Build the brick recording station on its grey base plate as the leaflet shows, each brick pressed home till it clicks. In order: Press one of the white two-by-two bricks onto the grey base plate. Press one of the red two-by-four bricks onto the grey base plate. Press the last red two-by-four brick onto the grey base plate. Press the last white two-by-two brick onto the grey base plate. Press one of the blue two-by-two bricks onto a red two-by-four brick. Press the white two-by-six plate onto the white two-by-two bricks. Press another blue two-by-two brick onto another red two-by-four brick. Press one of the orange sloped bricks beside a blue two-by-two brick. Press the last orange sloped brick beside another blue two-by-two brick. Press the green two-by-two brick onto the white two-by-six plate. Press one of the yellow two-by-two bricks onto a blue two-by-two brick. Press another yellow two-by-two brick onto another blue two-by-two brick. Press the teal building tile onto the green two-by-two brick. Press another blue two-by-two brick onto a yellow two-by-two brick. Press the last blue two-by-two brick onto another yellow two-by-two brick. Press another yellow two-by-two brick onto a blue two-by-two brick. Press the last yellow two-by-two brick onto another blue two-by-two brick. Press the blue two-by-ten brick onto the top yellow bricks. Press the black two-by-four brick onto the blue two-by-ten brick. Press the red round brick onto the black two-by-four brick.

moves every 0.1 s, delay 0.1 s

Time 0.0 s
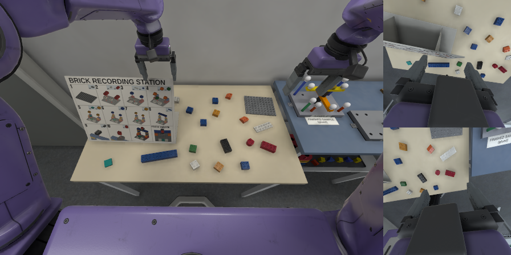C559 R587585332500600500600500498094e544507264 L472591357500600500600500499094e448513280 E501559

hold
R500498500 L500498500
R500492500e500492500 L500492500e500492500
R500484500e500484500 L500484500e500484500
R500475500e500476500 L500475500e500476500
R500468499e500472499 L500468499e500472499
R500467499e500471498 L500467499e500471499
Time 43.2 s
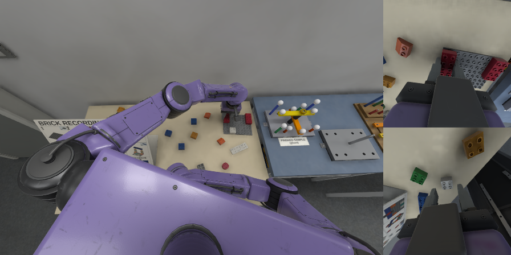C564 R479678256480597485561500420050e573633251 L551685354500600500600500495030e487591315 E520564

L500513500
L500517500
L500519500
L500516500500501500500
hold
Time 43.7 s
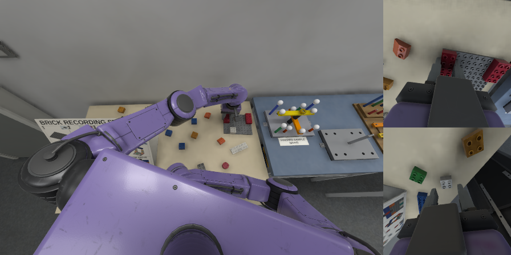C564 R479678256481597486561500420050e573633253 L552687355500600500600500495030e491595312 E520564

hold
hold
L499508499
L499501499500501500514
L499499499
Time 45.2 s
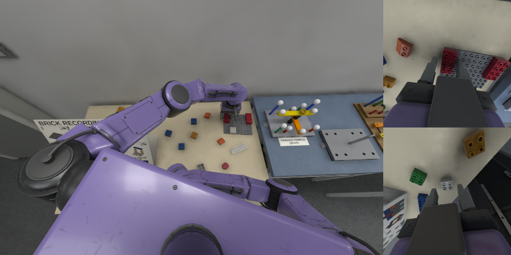C564 R479679255480597486559500419050e572633251 L550684354500600500600500494050e487590315 E520564

R495522497500504500500 L455475500500498500500e448458536
R495518497 L443478498500497500500e442456532
R497512497 L435484497500497500500e441460526
L432488497499496500500e440467520
L434492497e443474513
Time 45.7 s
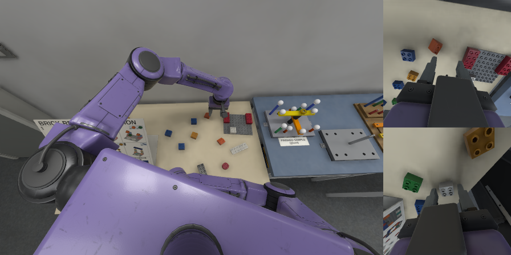C564 R477687254479597486556500417050e571635248 L531675354500600501600500497050e468574328 E520564

R500501500500500500460 L440494497499497500500
R500501500500501500460 L452496498
R500500501500501500460 L464496499499498501500
L479498499
hold
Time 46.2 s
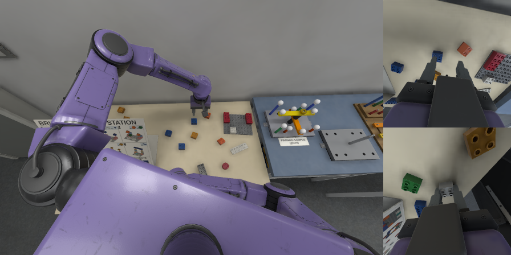C564 R477687254479597486555500417030e572635248 L510673353501600500600499501050e449565332 E520564

L497500500
hold
hold
hold
hold
R500492500500499500500
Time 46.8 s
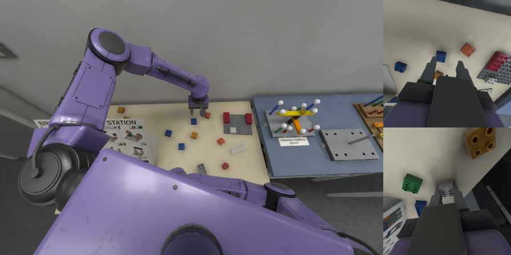C564 R477687254479597486555500417030e571635248 L509673353500600500600500501050e447565332 E520564

R503484502e502500500
R513476510500496500500e510497503
R526474520500493500500e520492507
R539478532500489500500e530486512
R548483539500487500500e536482513
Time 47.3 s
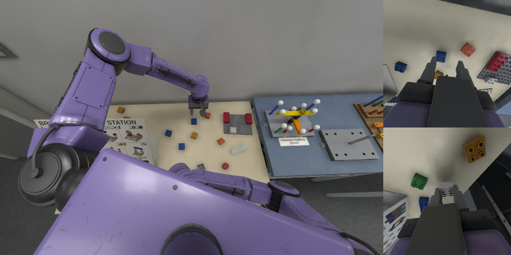C564 R482680258480597486559501419030e574634249 L509672353500600500600500501050e447565332 E520564

R554489543500485500500e538481510
R556493545500485500500e538480508
R557495545500484499500e535480506
R558496546500484499500e532480505
R558496546500484499500e528481503
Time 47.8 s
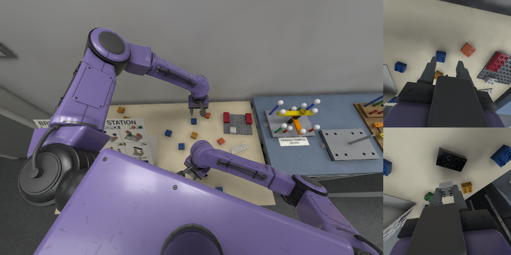C564 R503676275483597482575501433030e589627252 L509672353500600500600500501050e447564332 E520564

R557496546500484500500e525481503
R557497546500485500500e522482503
R557496546500485500500e519483504
R557496545500484500500e515484505
R558496546500484499500e512485506
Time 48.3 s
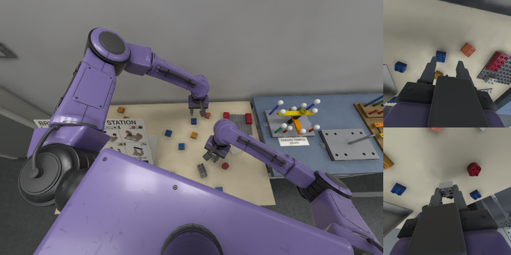C564 R526674294487597479587501451030e599619254 L509672353500600500600500501050e447564332 E520564

R558496546500484499500e509486507
R558497546500484499500e506487509
R557496546500484500500e503488510
R557497545500484500500e500488512
R557498546501484500500e496489514
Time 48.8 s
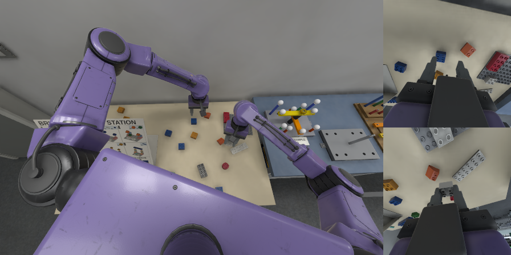C564 R550673312493597476596500472030e603613257 L509672353500600500600500501050e447564332 E520564

R556503545501485500500e492491516
R552510542501486499500e487495517
R545518536501488499500e483498517
R531523525501491499500e484501513
R519524514e487503508
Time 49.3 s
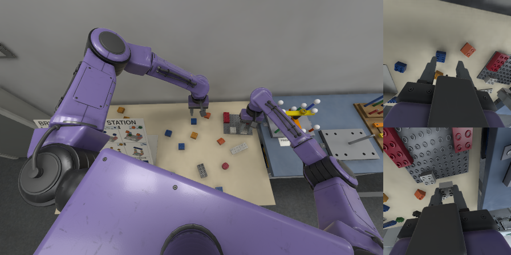C564 R571676329497597475600501491030e599610263 L509673353500600500600500501050e447565332 E520564

R508518506e492504503
hold
hold
hold
hold
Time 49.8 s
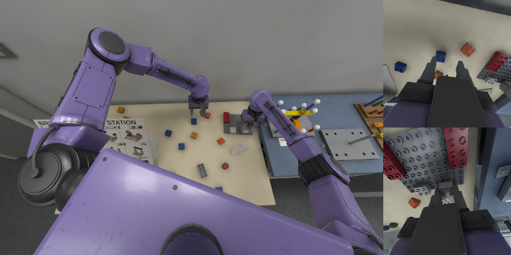C564 R574682331498597476600500494030e596611265 L509672353500600500600500501050e447564332 E520564

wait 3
R499503499
R499506499
R499508499
R500507500
R500507500
R500508500
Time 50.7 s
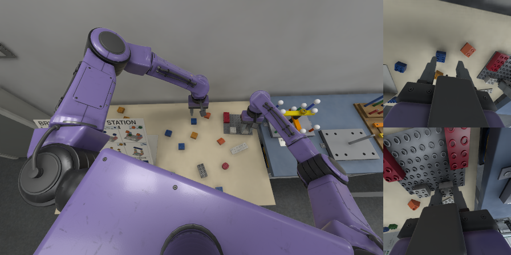C564 R574684331498597476600500494030e595612265 L509672353500600500600500501050e447564332 E520564

R499510500
R500512500
R500513499
L501501502500500500500
hold
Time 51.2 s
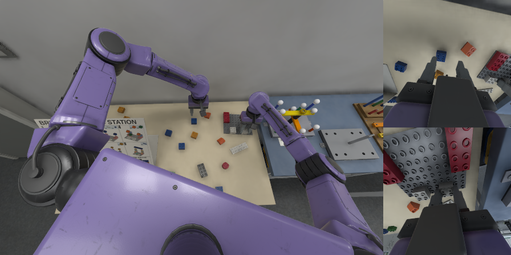C564 R574686332499597476600500494030e594612267 L509672353500600500600500501050e448565333 E520564

hold
R501504499
R501500499500500500514
R501499499
L500500500
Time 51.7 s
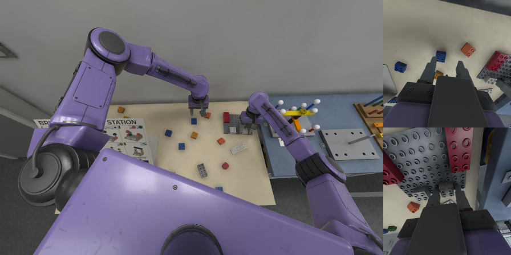C564 R574686331499597475600500494044e594612266 L509672353500600500600500501050e447564332 E520564

hold
hold
hold
hold
hold
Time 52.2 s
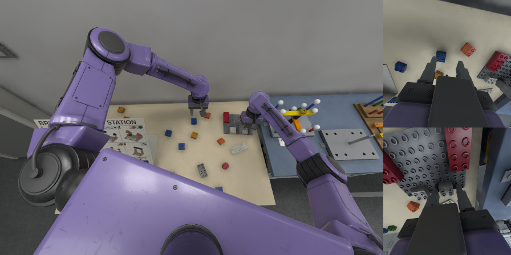C564 R574685331499597476600500494044e595612266 L509672353500600500600500501050e447564332 E520564

R500492499e502501497 L498503498504500500500
R499484496501503500506 L495506494508500500500
R500477487503511500500 L491510489513500500500
R501474475506521499500 L489512485517500500500e510487498
R502477462508530498500e545500454 L489512485517500500500e512487498
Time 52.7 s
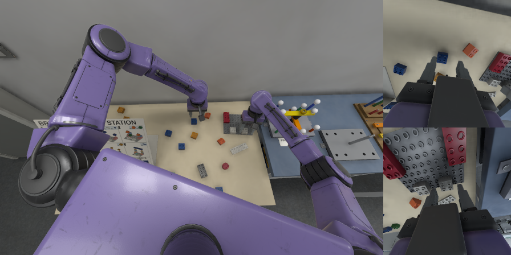C564 R574680329498597478599500488050e597612263 L507675351500600509600500501050e448562332 E520564

R502481454509535498500e545499446 L491509487514500500500
R502486450509538497500e541497443 L494505492509500500500
R502490450509539496500e536493444 L497503496
R502493452508538495500e529491449
R502495455507535494500e523490456
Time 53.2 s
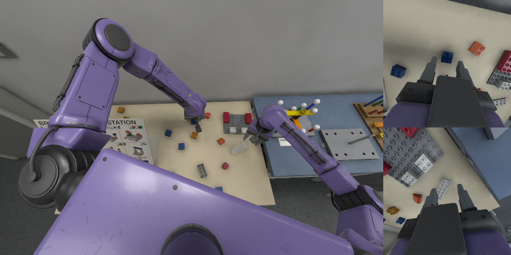C564 R574674312495600493582500443050e614611243 L504678347500597525600500501050e451559331 E520564

R502496464505529495500
R502497473503521496500
R501499484502513498500
hold
R500500497500502500500
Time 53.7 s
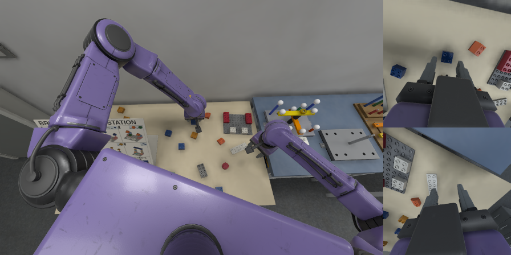C564 R575672299500600500558500419050e621607230 L504678347500597525600500501050e452559331 E520564

hold
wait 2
L500504501
L500509502
L500517504
L500522506
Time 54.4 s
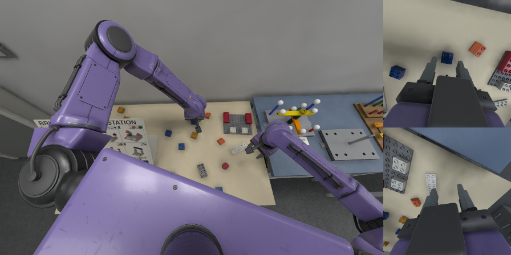C564 R575672299500600500558500418050e621607229 L504679348500597525600500501050e452560331 E520564

L500522505
L500518505
L500511503
hold
hold
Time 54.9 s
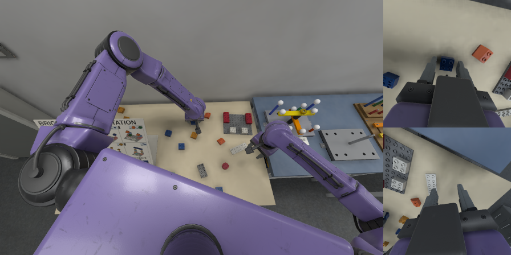C564 R575672299500600500558500418050e621607229 L504687349499597525600500501050e455566332 E520564

L500500500500501500460
L500500500500501500460
L500500500500500500460
hold
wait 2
L500493500
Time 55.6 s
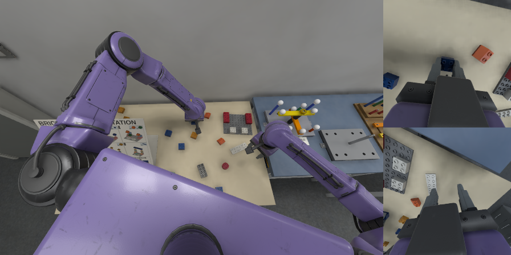C564 R575672299500600500558500418050e621607229 L504687350499597525600500501030e455566332 E520564

L502486500
L512478502500501500500
L524473505e506488498
L540474508500502500500e516495497
L552477510500502500500
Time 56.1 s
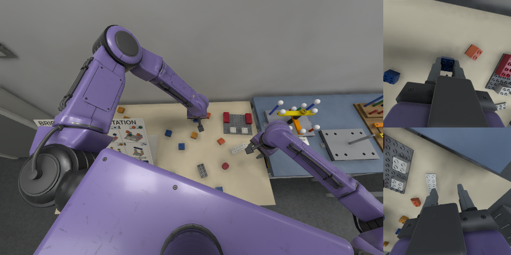C564 R575672299500600500558500418050e622607229 L508680351500597525600500500030e455562331 E520564

L560483512500503500500
L564487512500503500500
L565490513500503499500e540520489
L565493512500503499500e540526487
L560497511e538532485
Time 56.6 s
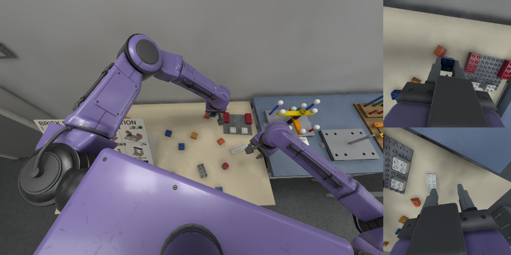C564 R575672299500600500558500418050e621607229 L532674355500597524600500497030e468565328 E520564

L554502510501502499500
L539508507501502499500
L526511505
L513509503
hold
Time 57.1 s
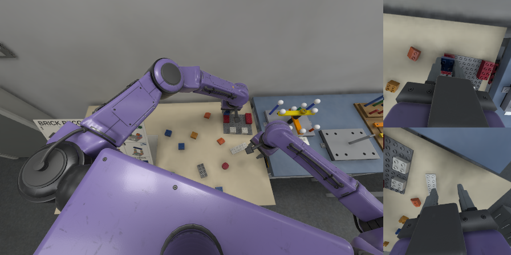C564 R575672299500600500558500418050e621607229 L550675359501597525600500494030e481577322 E520564

L501502501
hold
hold
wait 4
L500503500
L501507500
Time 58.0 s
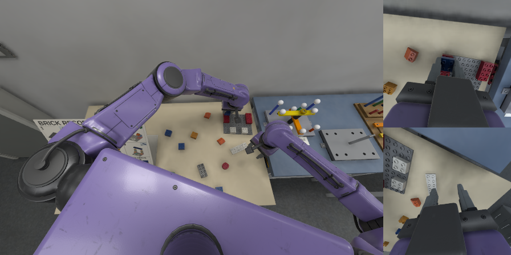C564 R575672299500600500558500418050e621607229 L551676359502597525600500494030e483579321 E520564

L501508499
L501508500
L500507500
L500508500
L500510500
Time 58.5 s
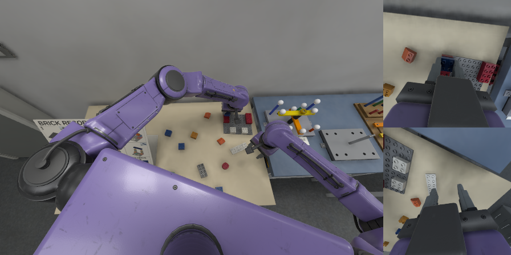C564 R575672299500600500558500418050e621607229 L551679359502597525600500494030e484581320 E520564

L499512500
L499512500
hold
L499510500
hold
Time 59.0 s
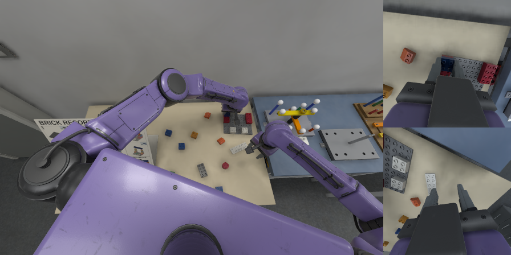C564 R575672299500600500558500418050e622607230 L552680360502597525600500494030e485582320 E520564

hold
L499505500
L499500500499500500514
L499499500
hold
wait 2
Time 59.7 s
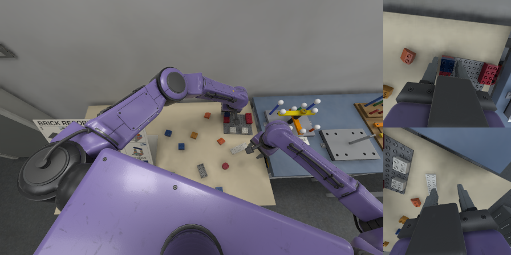C564 R575672299500600500558500418050e621607229 L551680359502597525600500494044e484582319 E520564

L500499499
hold
hold
R494504505500503500500 L500492500
R487508510500506500500 L497484500500501500500
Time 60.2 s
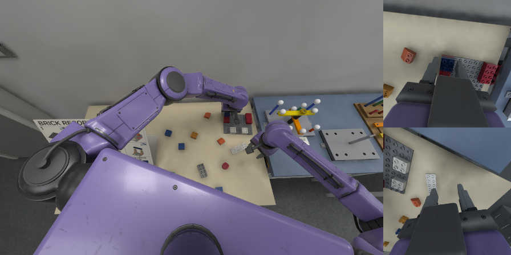C564 R575672299500600500558500418050e621607229 L551680359502597525600500494044e484581320 E520564

R478514518500511500500e483517521 L487474500499506501500e480476515
R472518523500514500500e477521526 L473469500497512501506
R471518523500514500500e476520525 L456473500494520501500
R474515519500512500500 L442481499492527502500
R484509512 L432492498491532503500
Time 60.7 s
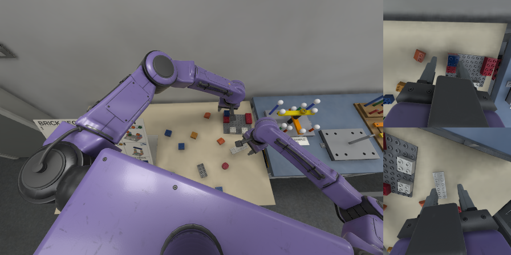C564 R567678306499600500546500411050e615613237 L544671359503597522599500483050e475572326 E520564

L429499497491534504500e430492516
L427504497491534504500e433500511
R499501500 L427507497491534505500e435502505
L430508498492532506500e443504501
L435507498493530506500e451503498
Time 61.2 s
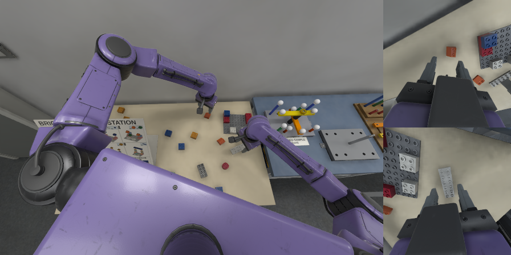C564 R563680309500600500540500408050e612615241 L517670358506599508582500442050e448568332 E520564

L447506498495524505500e462503497
L460505498496518504500e474502497
L476503499498511503500e485502498
hold
hold
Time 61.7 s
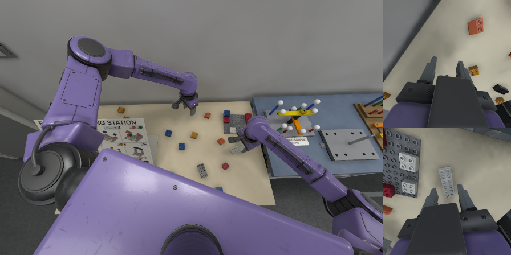C564 R563680309500600500540500409050e612615241 L497672358501600501559500419050e433569332 E520564

hold
hold
R500504500
R500510500
R500518500
R500522500
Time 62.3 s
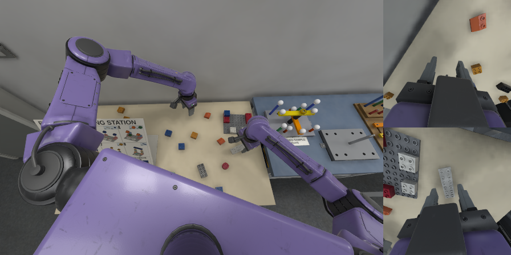C564 R563681309500600500540500408050e612615241 L496672358500600500558500418050e432569331 E520564

R501522500e493508497
R500518499
R500512499
hold
hold
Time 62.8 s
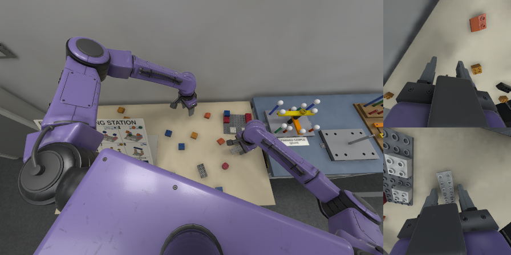C564 R563689308500600500540500409050e609618240 L496673358500600500558500418050e432569331 E520564

R500501500500500500460
R500500500500500500460
R500500500500500500460
R500500500500500500490
R500500500500500500490
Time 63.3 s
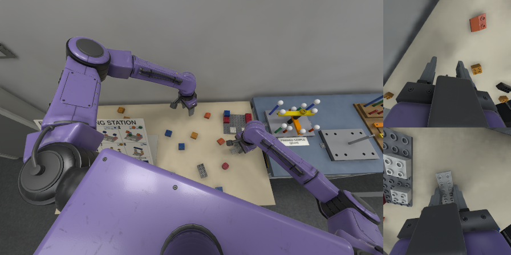C564 R563690309500600500540500408031e609618240 L496673358500600500558500418050e432569331 E520564

R500500500500500500490
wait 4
R500493500
R500486502500502500500
R501475510500506500500
R502469521500512500500e500493515
R503468536500520500500e492494525
R504473548500527500500e485495533
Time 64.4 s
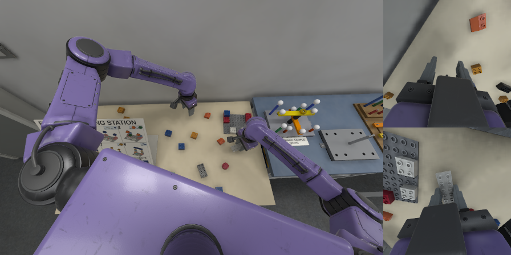C564 R564684311500600500535500406031e610616242 L496673358500600500558500418050e432569332 E520564

R504483554500530500500e479496537
R504492551500528500500e477496536
R502503539501521500500e480499526
R502509524501514499500e485501516
R501510512
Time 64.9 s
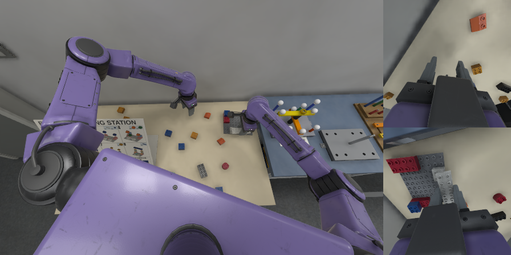C564 R565677330499600499500499400031e603614255 L496672358500600500558500418050e432569331 E520564

hold
hold
hold
hold
hold
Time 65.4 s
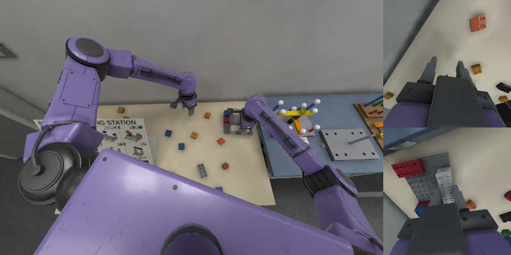C564 R565679333500600500494500400031e601615257 L496672358500600500558500418050e432569331 E520564

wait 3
R500503499
R500506499
R500508499
R500507500
R500507500
R500509500
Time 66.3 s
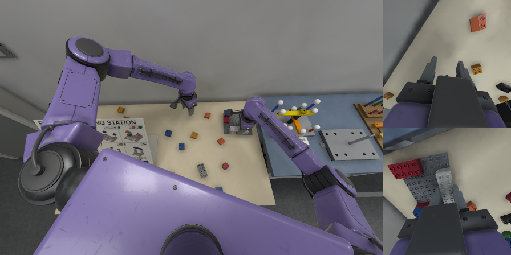C564 R565682333500600500494500400031e600615257 L496672358500600500558500418050e432569331 E520564

R500513500
R500517499
R500518499e494507498
hold
hold
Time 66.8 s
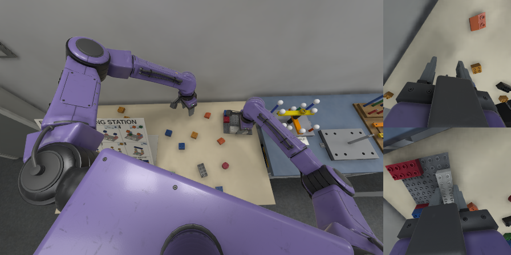C564 R566683334500600501494501400031e600616259 L496672358500600501558500418050e433569333 E520564

hold
hold
R500508499
R500501499499500500513
R500499499
hold
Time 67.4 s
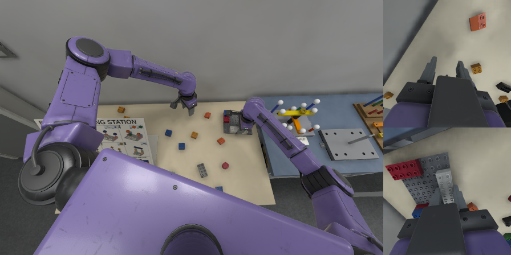C564 R565683334500600501494501400039e600616258 L496672358500600500558500418050e433569332 E520564

hold
hold
hold
hold
hold
